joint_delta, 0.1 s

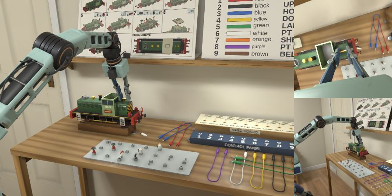R joints 19 51 31 52 -26 63 6, 762 -63 977, 34 0 -94, 0 -100 0, 26. Torso joints 273. Base. Camera -379 -660 1376, 88 37 -31, 38 -93 -5

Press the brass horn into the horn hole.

R500504499502500497500474 B500500500
